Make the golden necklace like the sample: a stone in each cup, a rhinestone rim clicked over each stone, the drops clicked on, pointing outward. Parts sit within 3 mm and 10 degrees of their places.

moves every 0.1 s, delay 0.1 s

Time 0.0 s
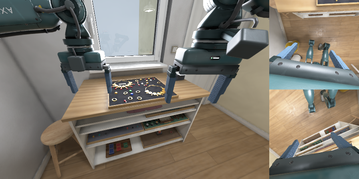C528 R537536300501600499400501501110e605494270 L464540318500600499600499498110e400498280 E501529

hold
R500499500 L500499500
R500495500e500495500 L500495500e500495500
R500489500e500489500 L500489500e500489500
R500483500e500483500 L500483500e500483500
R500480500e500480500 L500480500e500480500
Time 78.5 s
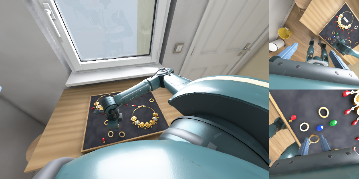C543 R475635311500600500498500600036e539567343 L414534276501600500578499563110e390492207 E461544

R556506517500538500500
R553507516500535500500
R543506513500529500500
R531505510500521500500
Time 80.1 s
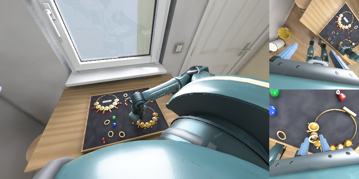C543 R504639320500600500561499579036e574561337 L414534276501600500578499563110e390492207 E461544

R500507500
R500505500
hold
hold
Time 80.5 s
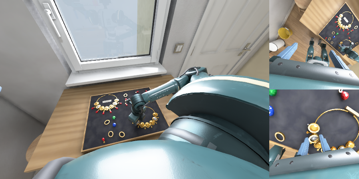C543 R504642320500600500561500579036e573562337 L414534276501600500578499563110e390492207 E461544

hold
R500500500500500500510
R500500500500500500506
hold
hold
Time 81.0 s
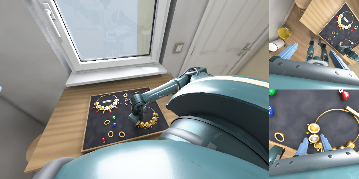C543 R504642320500600500561500579042e573562337 L414534276501600500578499563110e390492207 E461544

R500499500
R500497500
R500496500
hold
hold
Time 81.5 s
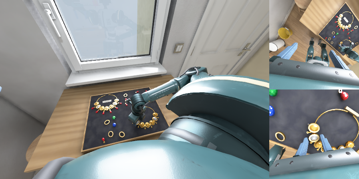C543 R504641320501600500561499579042e573562337 L414534276501600500578499563110e390492207 E461544

hold
R500500500500500500485
hold
hold
hold
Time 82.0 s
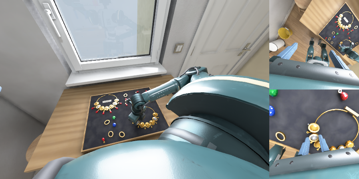C543 R504641320501600500561499579027e573562337 L414534276501600500578499563110e390492207 E461544

R500501500
R500502500
R500505500
R500509500
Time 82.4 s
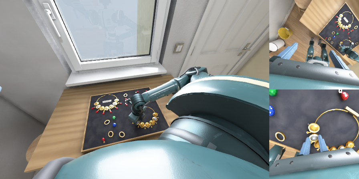C543 R504641320500600500561499579027e573562337 L414534276501600500578499563110e390492207 E461544

R500511500
R500515500e496503501
R500516500
R500516500
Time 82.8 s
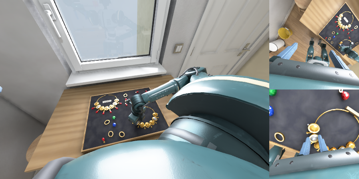C543 R504642320500600501561499579027e573562338 L414535277501600500578499563110e389493207 E461544

R500511500
R500501500
R500497500
R500496500
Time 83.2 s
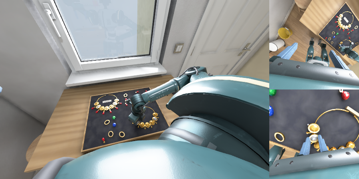C543 R504642320501600500561500579027e573562337 L414535276501600500578499563110e390492206 E461544

hold
hold
hold
R500497500500500500519
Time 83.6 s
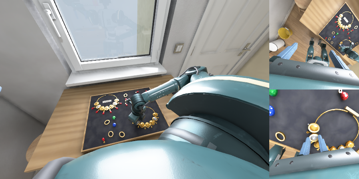C543 R504641320501600500561500579027e573561337 L414534276501600500578499563110e390492207 E461544

R498494500
R490492500500501501500
R479492499500503501500
R463491499500504500500
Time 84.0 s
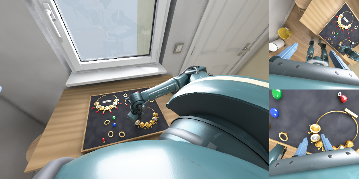C543 R501639320500600500562500578046e572561338 L414535276501600500578499563110e390492207 E461544

R448490499500505500500
R439493499500506500500
R437498498500507500500e438513505
R439503498500507500500
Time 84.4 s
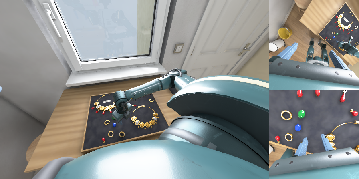C543 R480635319500600500568500573046e554567341 L414535276501600500578500563110e390492207 E461544

R443507499500506500500
R454508499500504500500
R468506500500503501500
R483504500
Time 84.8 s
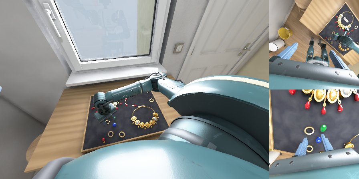C543 R458638319501600500573499568046e531572340 L414535276501600500578499563110e390492207 E461544

R493502501
R498501500
hold
hold
hold
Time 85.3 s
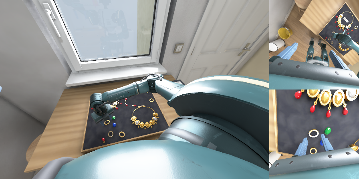C543 R455639319500600500574500567046e527572339 L414535276501600500578499563110e390492207 E461544

hold
R498506503
R495512506500501500500
R496513505
R498511503
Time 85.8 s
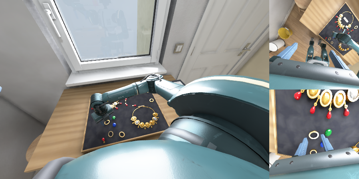C543 R454641320500600500574500567046e526573338 L414535276501600500578499563110e390492207 E461544

R499508501
hold
R500501500
hold
